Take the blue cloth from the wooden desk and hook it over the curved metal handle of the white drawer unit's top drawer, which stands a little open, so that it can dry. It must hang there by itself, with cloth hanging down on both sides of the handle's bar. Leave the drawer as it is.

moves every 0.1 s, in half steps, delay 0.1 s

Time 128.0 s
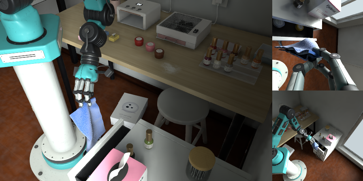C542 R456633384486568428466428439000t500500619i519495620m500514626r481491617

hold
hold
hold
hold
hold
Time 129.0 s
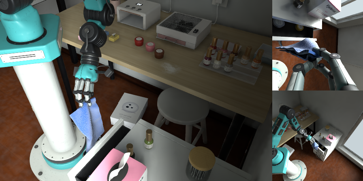C542 R456633384486568428466428439000t500500619i519495620m500514626r481491617

hold
hold
hold
hold
hold
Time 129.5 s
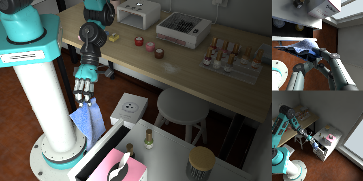C542 R456633384486568428466428439000t500500619i519495620m500514626r481491617

hold
R505504507500500497500
R510508510
R508514509502498497500
R505518504504500495500
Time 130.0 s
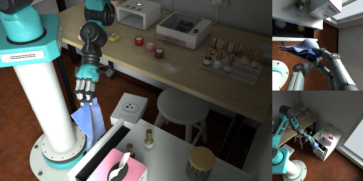C542 R457634385487568428465429439000t500500619i519495620m500514626r481491617

R502520501505502494500
R498520499505502494500
R495518493503500492500
R492516491503500492500
R490512487505502494500
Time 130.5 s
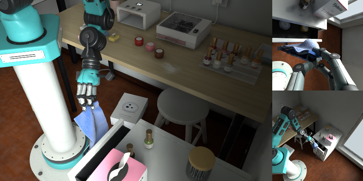C542 R457639385490571431461433437000t500500619i519495620m500514626r481491617

R488508486505502494500
R488506486504502495500
R488506483504502495500
R488508483502502494500
R488508486502502494500
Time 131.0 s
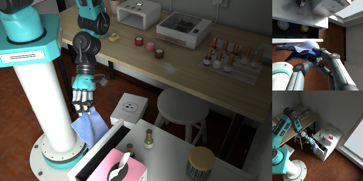C542 R454642381493574433457438435000t500500619i519495620m500514626r481491617

R493504492
hold
hold
hold
hold
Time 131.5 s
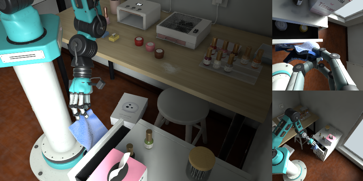C542 R453643379494575434454439435000t500500619i519495620m500514626r481491617

hold
hold
hold
hold
hold
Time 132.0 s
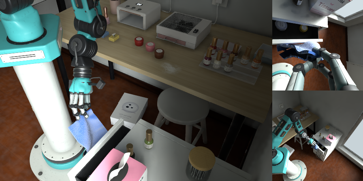C542 R453643379494575434455439435000t500500619i519495620m500514626r481491617

hold
hold
hold
hold
R497500490503502500500
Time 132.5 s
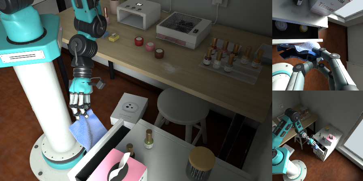C542 R453643379494575434455439435000t500500619i519495620m500514626r481491617

R494500482504504498500
R490498480505506497500
R492498481
R492500481504504498500
R493500479505504497500
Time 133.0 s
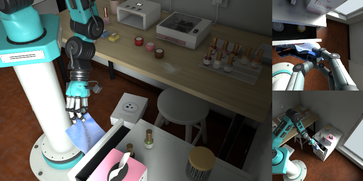C542 R451643375493577437451442434000t500500619i519495620m500514626r481491617

R492498478504504495500
R492498481502506497500
R492500481504506498500
R492500481504504498500
R496498489
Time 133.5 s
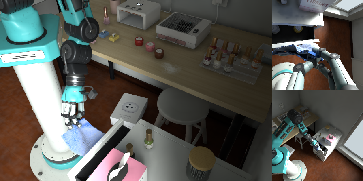C542 R448642369492580440447446435000t500500619i519495620m500514626r481491617

hold
R500500500
hold
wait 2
R495504493501502498500
R491510488502502497500
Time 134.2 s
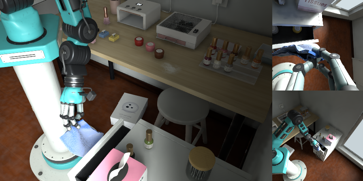C542 R448642368493580441446447435000t500500619i519495620m500514626r481491617

R491512485504502495500
R491510483504502495500
R491510485502502497500
R490510487502502497500
R491510485504502495500
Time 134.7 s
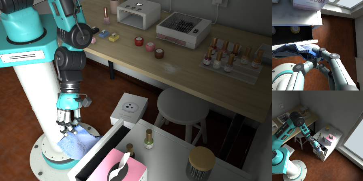C542 R446645364494582443443450434000t500500619i519495620m500514626r481491617

R490510484504502495500
R490510484502502497500
R491510485502502497500
R491510485502502497500
R491510485502502497500
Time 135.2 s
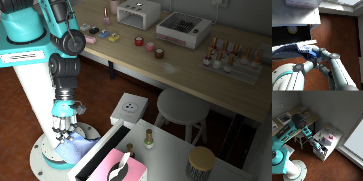C542 R443648360496584445440454434000t500500619i519495620m500514626r481491617

hold
R500502497501500498500
R500500500
hold
hold
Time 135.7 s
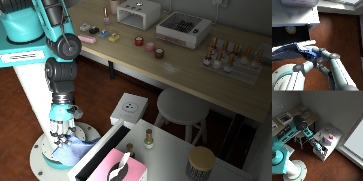C542 R442650358497584447439456434000t500500619i519495620m500514626r481491617

hold
hold
R497506498500500497500
R495510496
R494512495501500496500
R494514495501498496500
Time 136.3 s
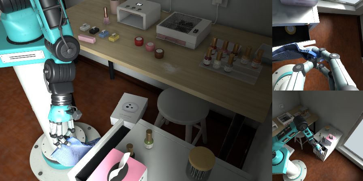C542 R441651358498584446439457434000t500500619i519495620m500514626r481491617

R492514497501498496500
R494514498501500496500
R494512495501500496500
R494510495501498496500
R497506498
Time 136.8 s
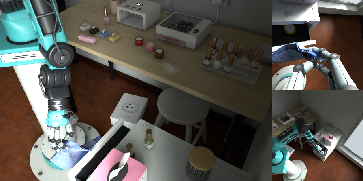C542 R439654356502585447438460433000t500500619i519495620m500514626r481491617

R500502500501500498500
hold
hold
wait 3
R502500501491502511500
R503500502485502522500
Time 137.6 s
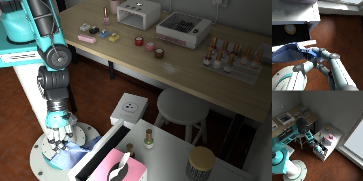C542 R439655356504585448438461432000t500500619i519495620m500514626r481491617

R504500501485502526500
R504498501485502529500
R506498502488504529500
R504498501489506530500
R504498501492506529500
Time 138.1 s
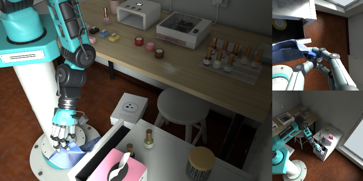C542 R440655357483576438448439440000t500500619i519495620m500514626r481491617

R504500501494506531500
R506500499496506530500
R506500499499508530500
R503498500501508531500
R503498500503508528500
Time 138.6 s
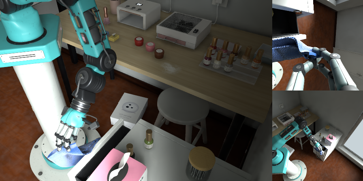C542 R440654357461566436463425445000t500500619i519495620m500514626r481491617

R504500501502506517500
hold
hold
hold
hold
R501494506502496491500
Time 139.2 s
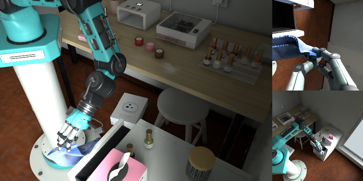C542 R441654357447560440473421445000t500501619i519495620m500514626r481491617

R501486511501494483500
R503482512502494478500
R504484511503492480500
R504484511505494481500
R503486512505494481500
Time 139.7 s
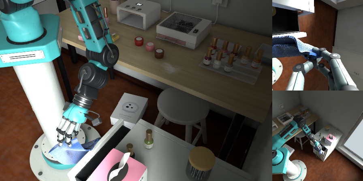C542 R442651359458566438466425443000t500501619i519495620m500514626r481491617

R504488514502494484500
R506492515503496487500
R508494516503496487500
R508494516501496488500
R508494516503496490500
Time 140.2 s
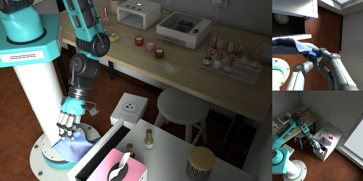C542 R444648363474574438457433439000t500501619i519496620m500514626r481491617

R506496518503494490500
R508496516500496490500
R508496516502496491500
R504498511
hold
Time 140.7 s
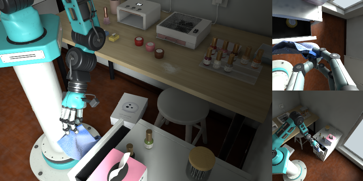C542 R446647367482576438454438437000t500501619i519496620m500515626r481491617

R500500500501500498500
hold
hold
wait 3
R504506501
R509510502501502498500
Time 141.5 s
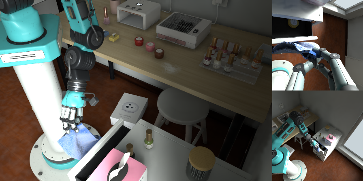C542 R446647368484577439454439435000t500501619i519496620m500515626r481491617

R510512503502502497500
R510512503502500497500
R509512502502500497500
R509514502502502497500
R510514503504502498500
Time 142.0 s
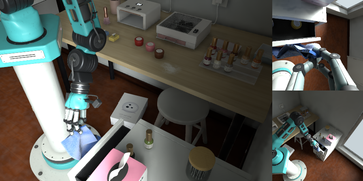C542 R448650369485579440452441435000t500501619i519496620m500515626r481491617

R510512503504500498500
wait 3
R500500500
hold
hold
R502490501
